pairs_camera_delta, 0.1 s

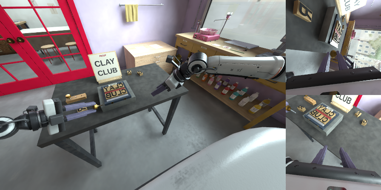R 80 -25 561, -47 36 81, 57 -57 59, 54. L -250 61 474, 65 -15 74, 9 -96 -27, 27. Base. Camera 495, 0 -72 -70

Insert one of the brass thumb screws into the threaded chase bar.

R: position x=+0 y=+0 z=+0 | L: position x=+37 y=+0 z=+11 rotation rx=-2.0 ry=+5.1 rz=-18.8 grip=-12 | base forward=+0 left=+0 turn_left=+0.0
